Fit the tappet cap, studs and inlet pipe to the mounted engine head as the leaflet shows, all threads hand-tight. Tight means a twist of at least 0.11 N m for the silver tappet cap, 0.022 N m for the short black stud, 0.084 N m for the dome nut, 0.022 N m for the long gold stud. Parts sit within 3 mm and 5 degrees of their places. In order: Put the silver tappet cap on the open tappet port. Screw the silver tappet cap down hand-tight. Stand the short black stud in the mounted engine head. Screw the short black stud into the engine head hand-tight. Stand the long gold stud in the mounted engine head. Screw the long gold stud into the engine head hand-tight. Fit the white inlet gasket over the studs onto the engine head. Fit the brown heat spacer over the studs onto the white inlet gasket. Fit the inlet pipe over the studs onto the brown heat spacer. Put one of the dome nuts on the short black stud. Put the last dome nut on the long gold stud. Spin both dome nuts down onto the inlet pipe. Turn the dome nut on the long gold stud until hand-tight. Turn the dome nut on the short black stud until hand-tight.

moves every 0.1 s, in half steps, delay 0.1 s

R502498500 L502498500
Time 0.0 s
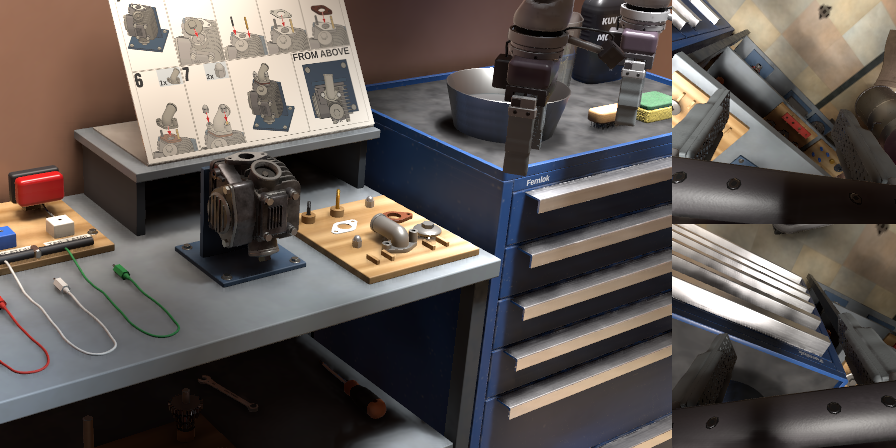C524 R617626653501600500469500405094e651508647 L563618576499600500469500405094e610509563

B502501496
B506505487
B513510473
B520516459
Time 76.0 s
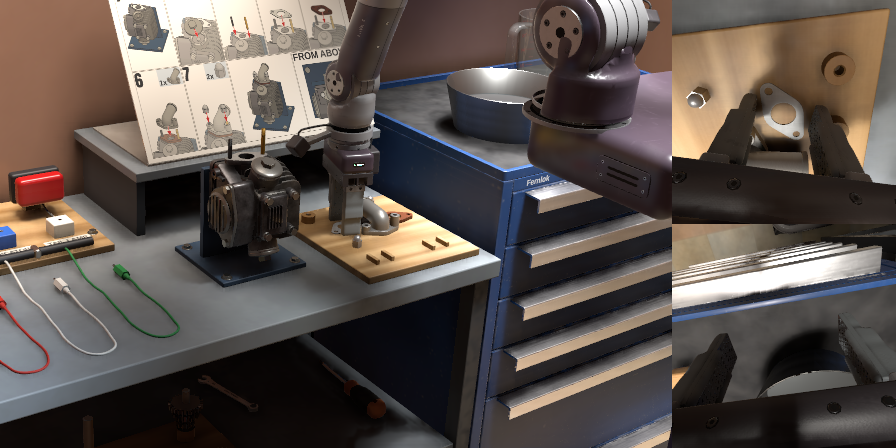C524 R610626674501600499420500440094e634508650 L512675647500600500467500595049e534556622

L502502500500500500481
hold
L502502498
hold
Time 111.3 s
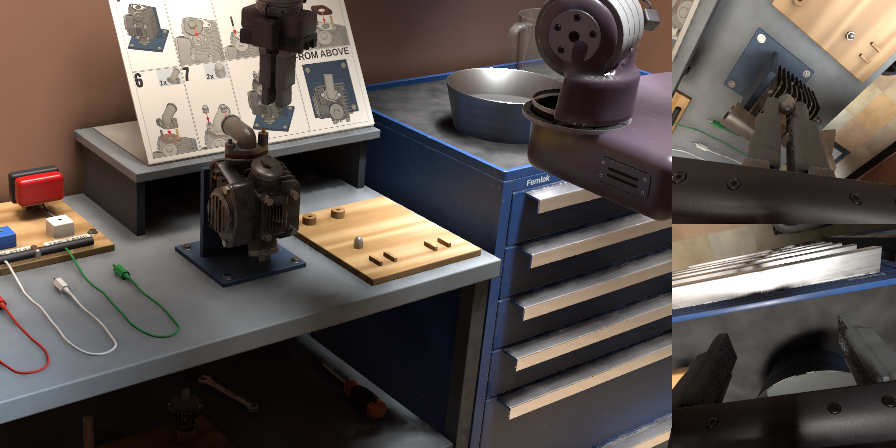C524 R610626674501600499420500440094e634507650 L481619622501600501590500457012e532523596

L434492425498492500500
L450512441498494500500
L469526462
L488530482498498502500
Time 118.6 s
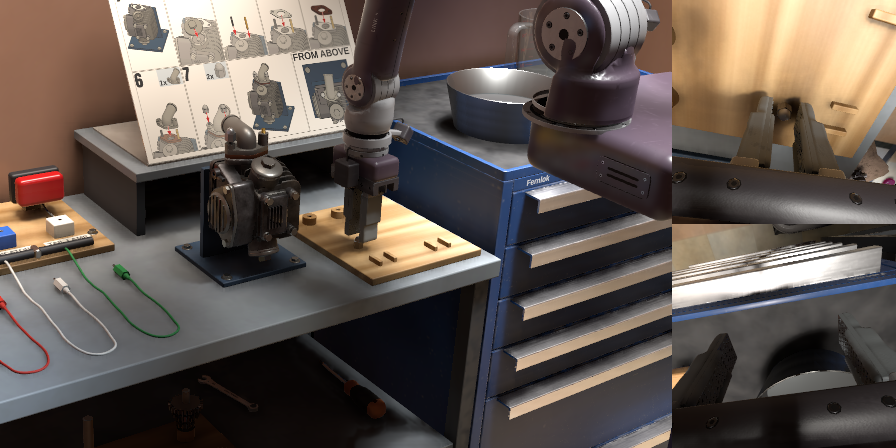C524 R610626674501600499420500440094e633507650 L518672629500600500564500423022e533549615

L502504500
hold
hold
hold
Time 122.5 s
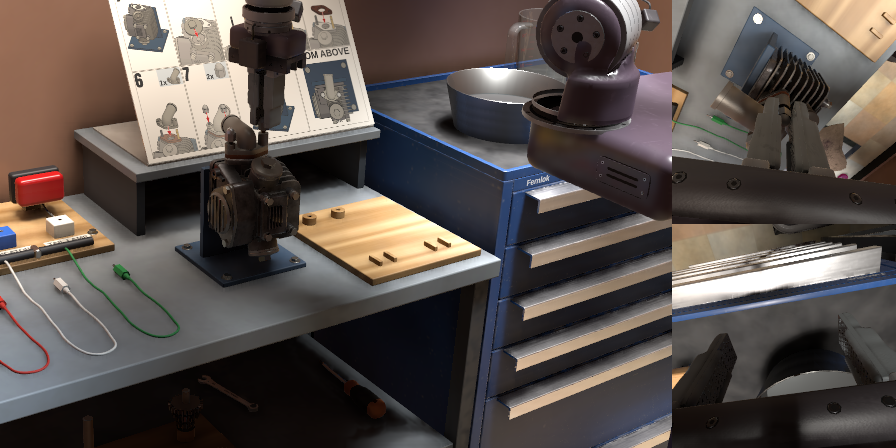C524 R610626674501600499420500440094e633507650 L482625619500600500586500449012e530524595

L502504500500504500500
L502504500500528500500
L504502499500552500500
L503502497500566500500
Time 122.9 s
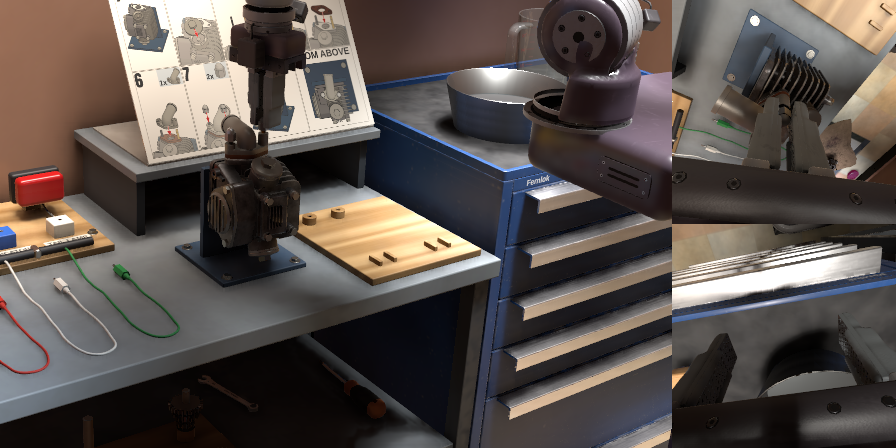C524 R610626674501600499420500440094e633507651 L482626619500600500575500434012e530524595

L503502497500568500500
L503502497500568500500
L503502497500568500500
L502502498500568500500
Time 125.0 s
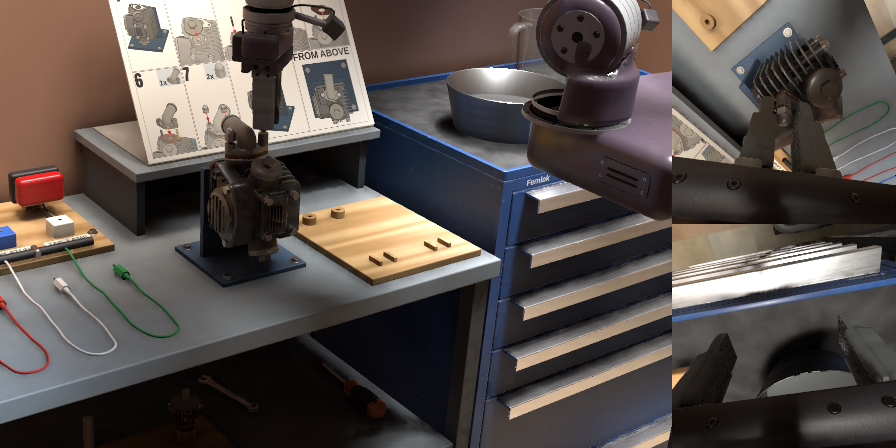C524 R610626674501600499420500440094e633507650 L482625618500600500481500402019e531523595

L500474492500522500500
L497478484500542500518
L493486477502566500500
L490496474502584500518
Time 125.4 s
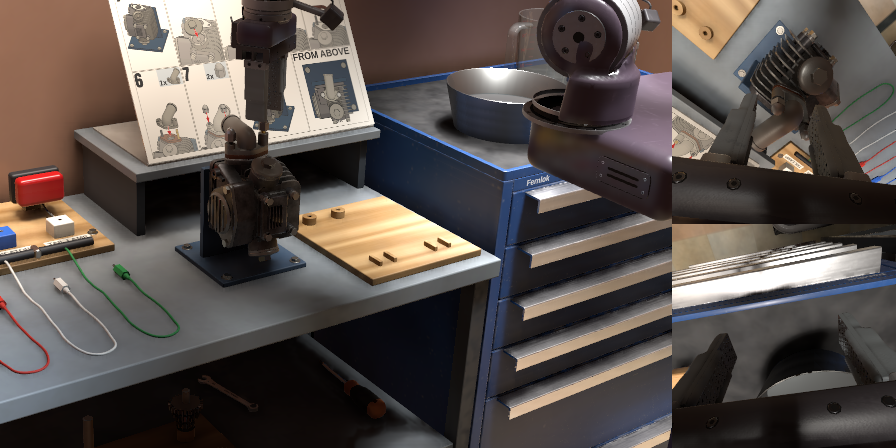C524 R610626674501600499420500440094e633507650 L481621615500600500454500411048e532521593

L490502472500588500500
L490506474500582500500
L496516482500554500500
L500526490500526500500
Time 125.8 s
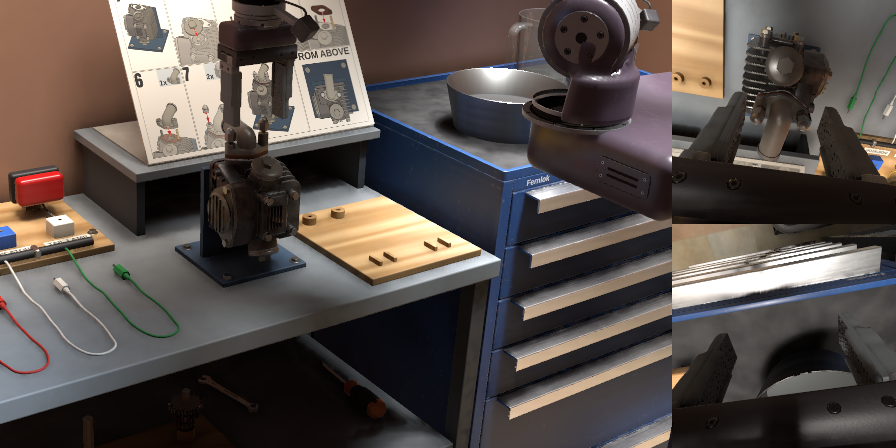C524 R610626674501600499420500440094e633507651 L478623610500600500415501448066e530522591

L502526498500508500500
L502522500
L504512499
hold
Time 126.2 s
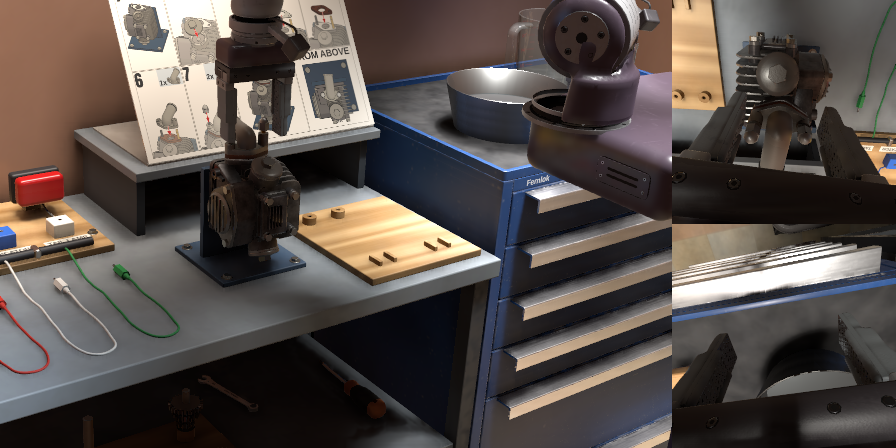C524 R610626674501600499420500440094e633507650 L478628610501600500413501451066e528525591

hold
hold
L507506503498500502500
L505514511
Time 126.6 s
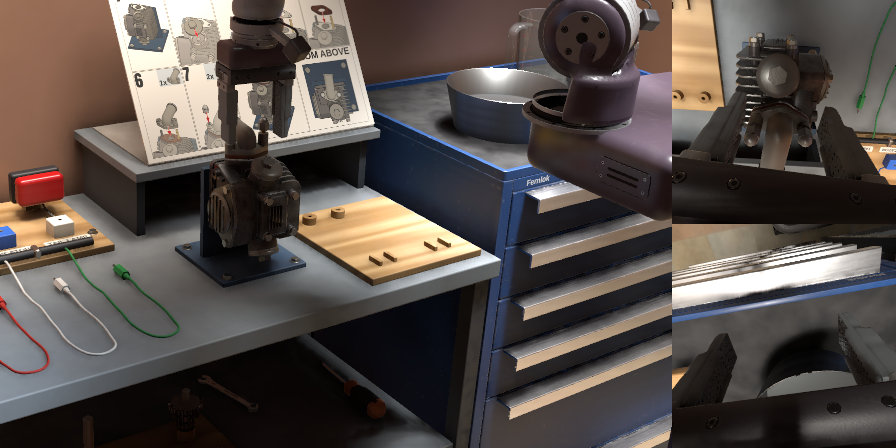C524 R610626674501600499420500440094e633507650 L479628610500600500413500451066e528525592

L485510542
L462500568
L462490558
L478482513
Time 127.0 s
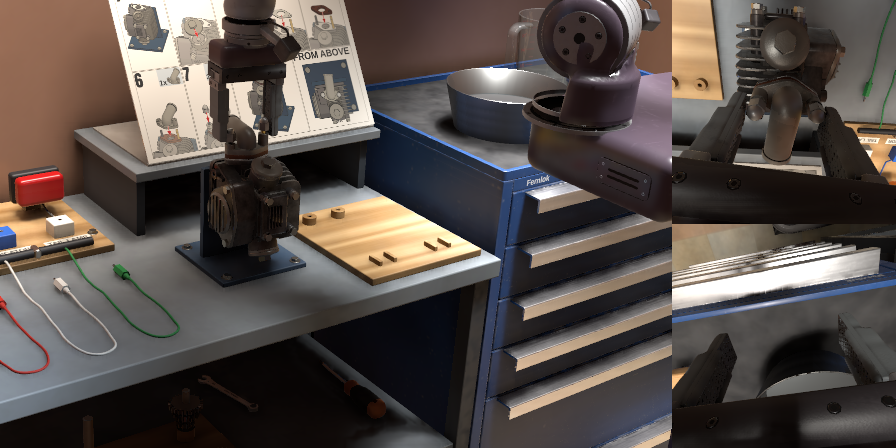C524 R610626674501600499420500440094e633507650 L473629620500600499413500451066e524530597

L513484456
L542492423
L547504436
L524512480
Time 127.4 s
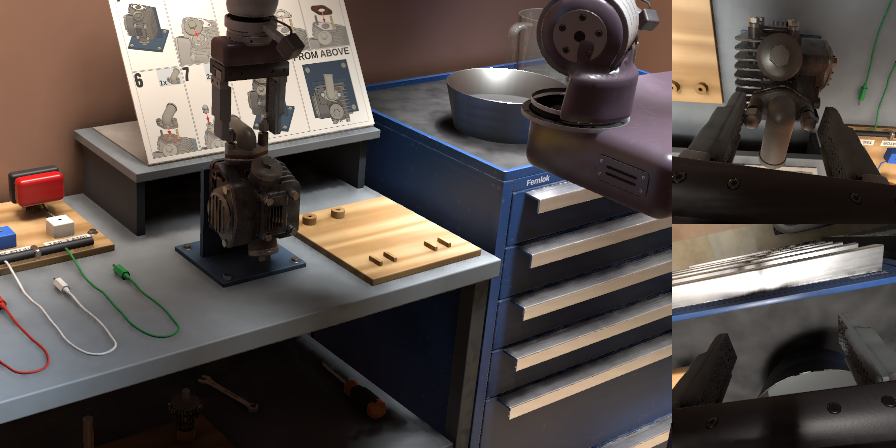C524 R610626674501600499420500440094e634507650 L478628611499600500413499451066e528525592

L489514541
L462506576
L460492560
L479482515
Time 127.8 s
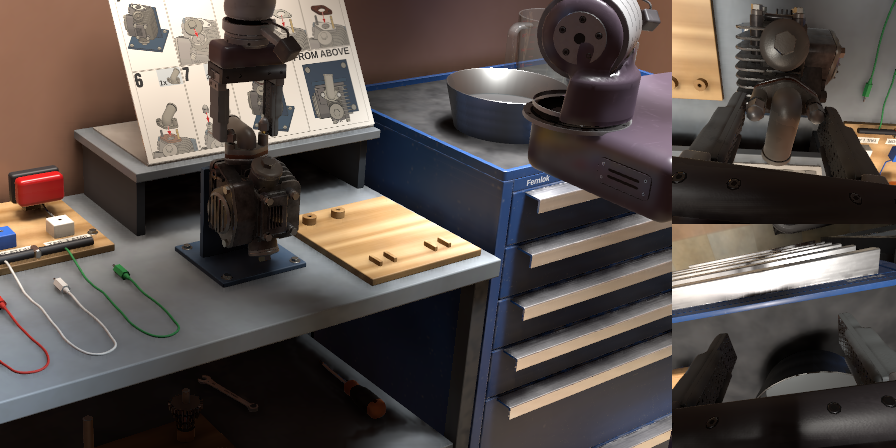C524 R609626674501600499420500440094e633507650 L473629620500600499413500451066e524530597

L513482456
L542492421
L547504436
L525510482
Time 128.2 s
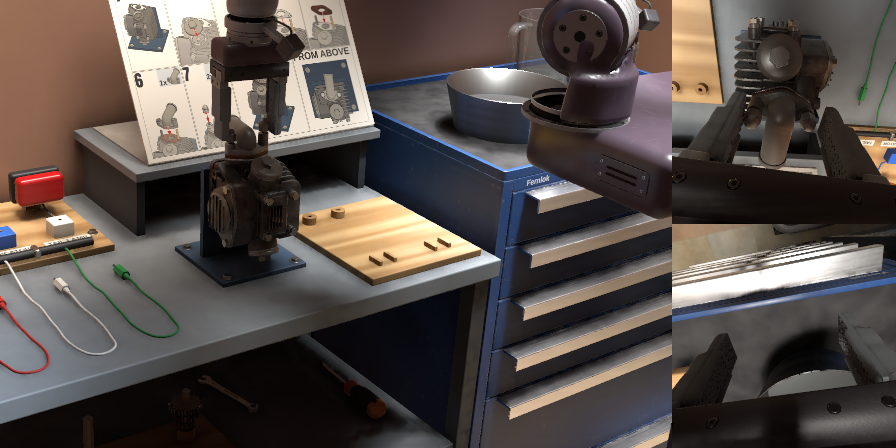C524 R611626674501600499420500440094e634507650 L478628611499600500413499451066e528525591

L491512541
L462506576
L460494560
L478484513
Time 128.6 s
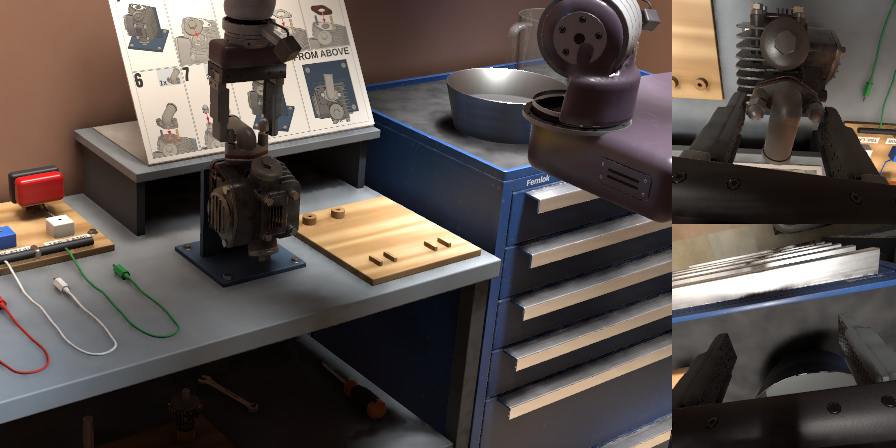C524 R609626674501600499420500440094e633507650 L473630620500600499413500451066e524530597

L512482454
L542490421
L547504436
L525512482
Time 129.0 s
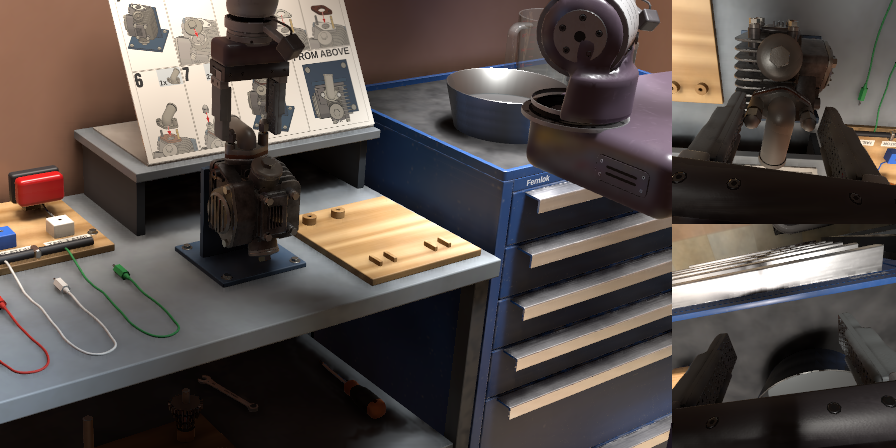C524 R611626674501600499420500440094e634507650 L478628611499600500413499451066e528525591

L491514541
L462504576
L460492560
L478482513
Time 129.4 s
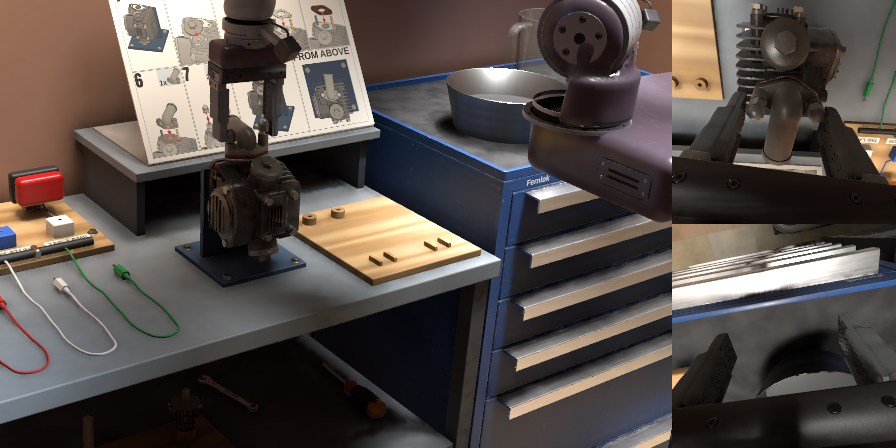C524 R609626674501600499420500440094e633507650 L473629620500600499413500451066e524530597

L512482454
L542490421
L547504436
L524512480
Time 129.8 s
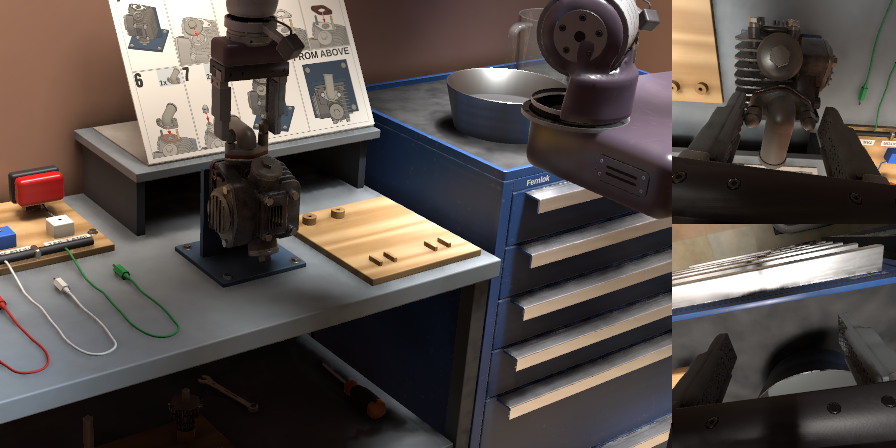C524 R611626674501600499420500440094e634507650 L478628611499600500413499451066e528525591

L491514541
L462504576
L462492558
L478482513
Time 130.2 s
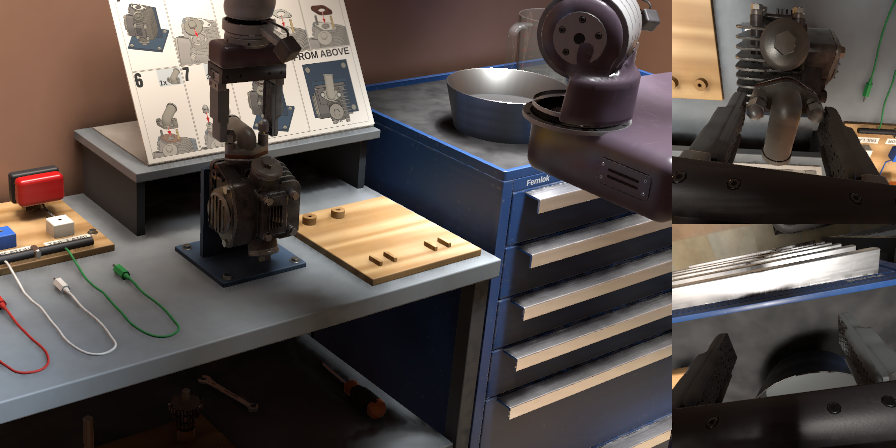C524 R609626674501600499420500440094e633507650 L473629620500600499413500451066e524530597

L513482456
L542492423
L549504436
L525510482
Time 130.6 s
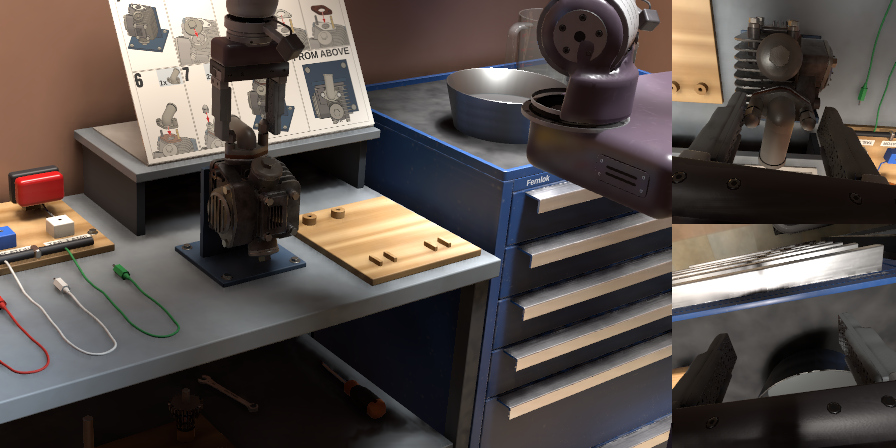C524 R610626674501600499420500440094e634507650 L478628610499600500413499451066e528525591

L491514541
L462506576
L460492560
L477482515
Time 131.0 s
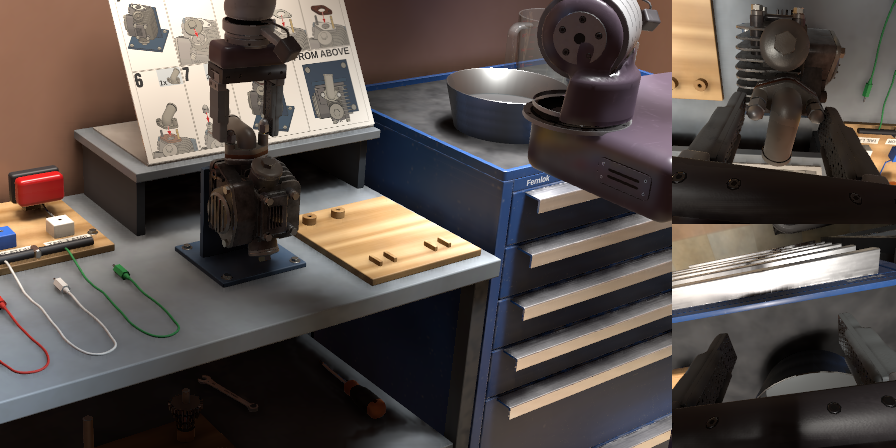C524 R609626674501600499420500440094e633507650 L473629620500600499413500451066e524530597

L513482456
L542490421
L540496430
L515496464
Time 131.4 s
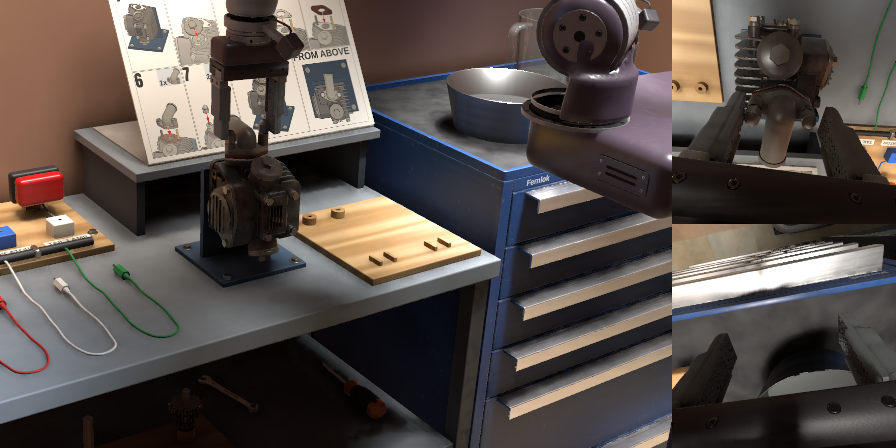C524 R611626674501600499420500440094e634507650 L477627610499600500413499451066e527525591

hold
hold
hold
hold
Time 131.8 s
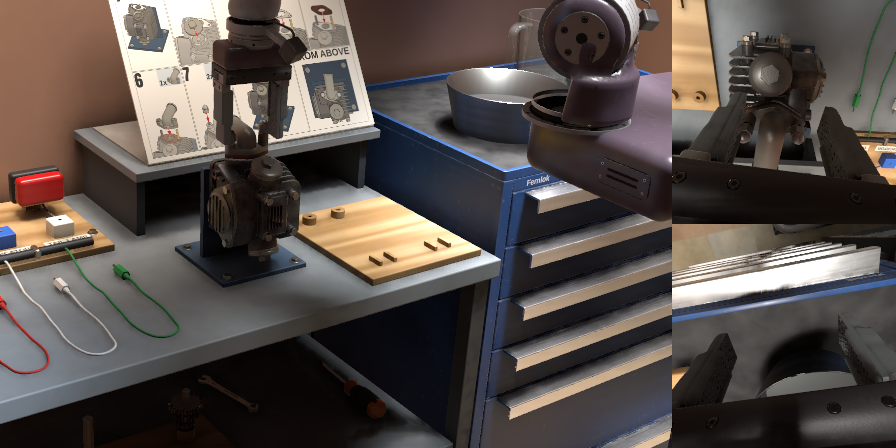C524 R610626674501600499420500440094e633507650 L477628609500600500413500451066e527525591

hold
L505496497
hold
L502498502
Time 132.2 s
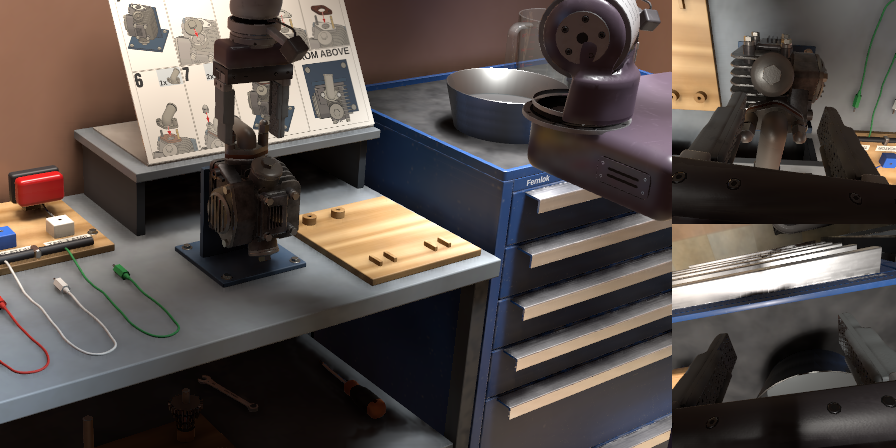C524 R610626674501600499420500440094e633507650 L477627609500600500413499451066e527525591

hold
hold
L511506504
L515516513
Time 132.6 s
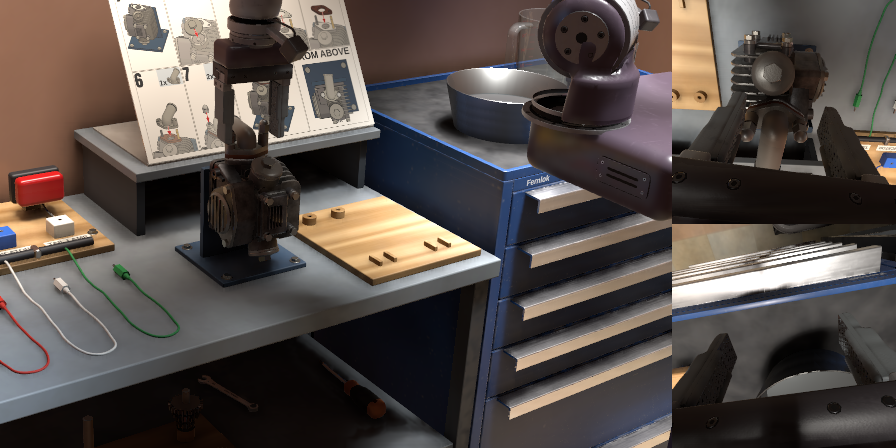C524 R610626674501600499420500440094e633507650 L478628610500600500413500451066e528525591

L494512546
L465502571
L460490560502502500500
L477482517
